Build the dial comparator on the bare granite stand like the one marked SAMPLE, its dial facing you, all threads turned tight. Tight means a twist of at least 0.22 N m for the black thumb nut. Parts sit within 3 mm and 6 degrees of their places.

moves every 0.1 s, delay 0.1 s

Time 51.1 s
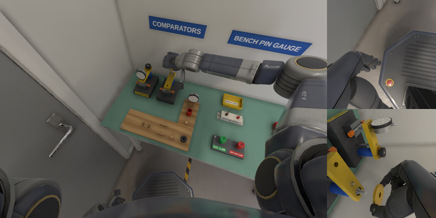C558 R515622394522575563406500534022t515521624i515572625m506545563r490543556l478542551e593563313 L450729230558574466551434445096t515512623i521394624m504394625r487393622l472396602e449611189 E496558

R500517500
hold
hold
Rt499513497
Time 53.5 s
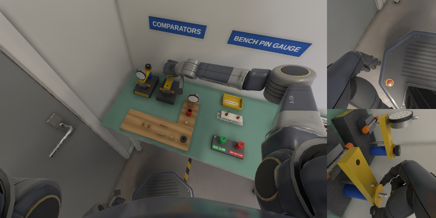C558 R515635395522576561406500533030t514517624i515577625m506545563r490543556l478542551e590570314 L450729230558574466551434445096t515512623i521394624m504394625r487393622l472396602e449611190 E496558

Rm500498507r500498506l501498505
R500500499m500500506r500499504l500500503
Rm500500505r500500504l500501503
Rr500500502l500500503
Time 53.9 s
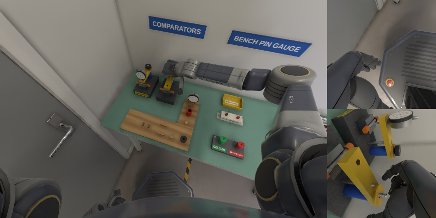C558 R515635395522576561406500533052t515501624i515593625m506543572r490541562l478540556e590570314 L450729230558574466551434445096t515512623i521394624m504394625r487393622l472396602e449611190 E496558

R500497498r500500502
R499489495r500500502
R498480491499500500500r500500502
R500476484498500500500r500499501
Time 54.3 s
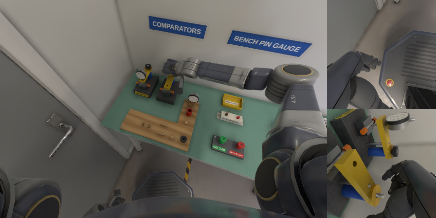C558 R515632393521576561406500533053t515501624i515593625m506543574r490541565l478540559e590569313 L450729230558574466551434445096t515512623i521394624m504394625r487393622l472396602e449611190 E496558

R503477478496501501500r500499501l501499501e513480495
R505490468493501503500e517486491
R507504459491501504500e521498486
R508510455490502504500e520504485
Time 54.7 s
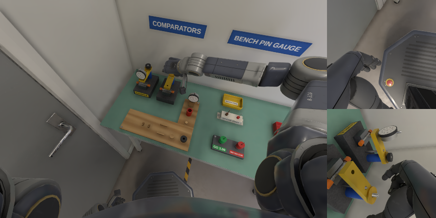C558 R516625382520581555406500534053t515501624i515593625m506543574r490540566l479539560e596562311 L450729230558574466551434445096t515512623i521394624m504394625r487393622l472396602e449611190 E496558

R508511454489502504500e519506484
R507511454489502504500e519506483
R507511454490502504500e519505482
R507511454490502504500e518507481
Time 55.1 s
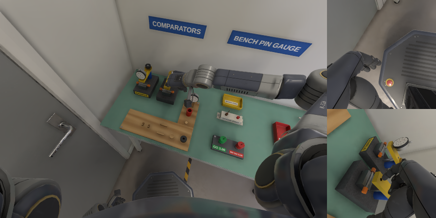C558 R519631361515590541407499537053t515501624i515593625m506543574r490540566l479539560e605565304 L450729230558574466551434445096t515512623i521394624m504394625r487393622l472396602e449611190 E496558

R508511455490502504500e516506481
R508511455490501504500
R507511455489501504500
R507511455489502504500
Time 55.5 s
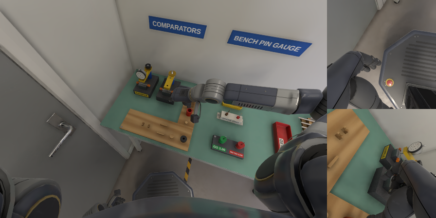C558 R523636341510596526408499539053t515501624i515593625m506543574r490540566l479539560e613568294 L450729230558574466551434445096t515512623i521394624m504394625r487393622l472396602e449611190 E496558

R507511454490502504500
R508511454490502504500
R508512455490501504500e513501475
R507513459490501504500e510498479
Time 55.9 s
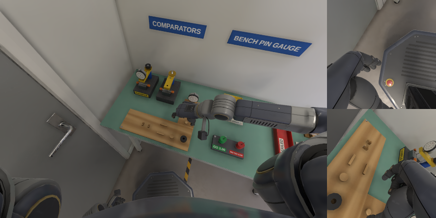C558 R526641320504599511409499542053t515501624i515593625m506543574r490540566l479539560e619572283 L450729231558574466551434445096t515512623i521394624m504394625r487393622l472396602e449611190 E496558

R506514465491502503500
R503519477494501502500
R501522488
R501515496
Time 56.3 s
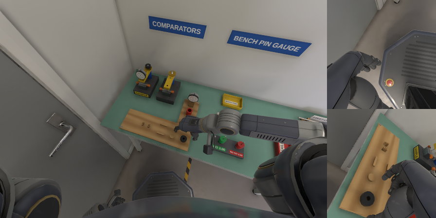C558 R528649307500600500410500543053t515501624i515593625m506543574r490540566l479539560e623574274 L450729231558574466551434445096t515512623i521394624m504394625r487393622l472396602e449611190 E496558

R500505499
hold
hold
R499508500t500505500i500496500
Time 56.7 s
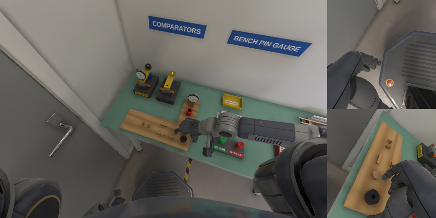C558 R528652306500600500410500543053t515501624i515593625m506543574r490540566l479539560e622576273 L450729231558574466551434445096t515512623i521394624m504394625r487393622l472396602e449611190 E496558

R499517500t500513500i500488500
R499517499
R499513500t500511500i500489500
R500507500t500510500i500488500
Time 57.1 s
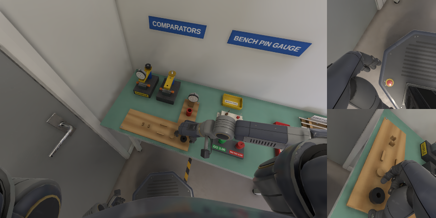C558 R528658306500600500410500543036t515512624i515582625m506543574r490540566l479539560e621580273 L450729231558574466551434445096t515512623i521394624m504394625r487393622l472396602e449611190 E496558

Rt500509500i500488500
Rt500509500i500487500
Rt500509500i500494500
Rt500502500
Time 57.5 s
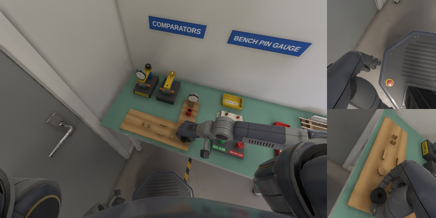C558 R528659306500600500410500543018t514523624i515568626m506543574r490540566l479539560e621581272 L450729231558574466551434445096t515512623i521394624m504394625r487393622l472396602e449611190 E496558

Rt501503499i501494498m500500499r500500499l500500499
Rt501507498i502488497m500500497r500500497l500500497
Rt502511497i502487496l501500497
Rm500500497r500500497l501501497
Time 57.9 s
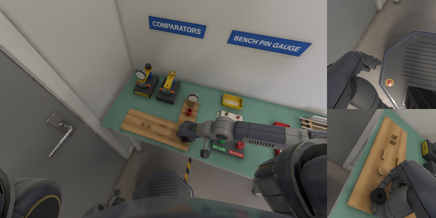C558 R528659306500600500410500543017t515523624i515566625m506543572r490540564l479539558e621581272 L450729231558574466551434445096t515512623i521394624m504394625r487393622l472396602e449611190 E496558

Rt501514497i501488497m500500497r500500497l501501497
Rm500500497
R499500500m500500497r500500497l500500498
Rt502513497m500500497l500500498
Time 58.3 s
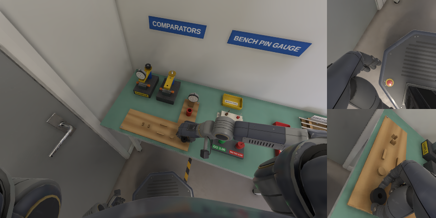C558 R528659306500600500410500543016t514523624i515566625m506543568r490540561l479540554e621581272 L450729231558574466551434445096t515512623i521394624m504394625r487393622l472396602e449611190 E496558

Rm500500497r500501497l500500498
hold
Rm500501497r500501498l500501499
R500494500
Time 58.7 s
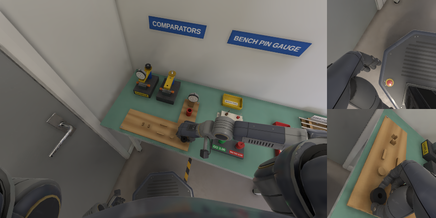C558 R528659306500600500410500543016t515524624i515566625m506543565r490541558l479540552e621581273 L450729231558574466551434445096t515512623i521394624m504394625r487393622l472396602e449611190 E496558

R500484500
R498477507m500501499r499501499l500501499
R497474520
R495475532
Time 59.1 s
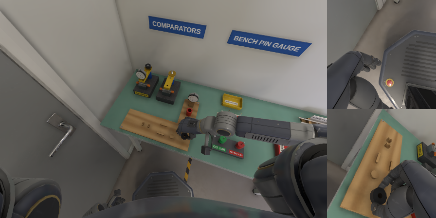C558 R527652309500600500410500543017t515524624i515566625m506545563r490542557l478541551e621577275 L450729231558574466551434445096t515512623i521394624m504394625r487393622l472396602e449611190 E496558

R494480540r500501499
R493483544500501500500
R493484545
R493483544
